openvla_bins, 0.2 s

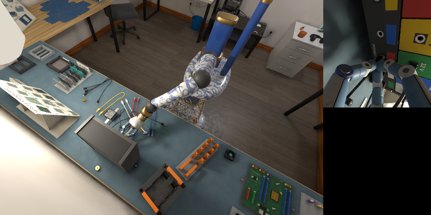R -229 178 913, -67 74 6, -58 -48 -65, 0, tips 0 -9 146, 5 3 145, -8 5 145. Base. Camera 953, 7 -52 -85

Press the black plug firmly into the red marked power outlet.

127 130 127 128 128 128 0 128 128 128 130 129 128 127 129 129 128 128 128
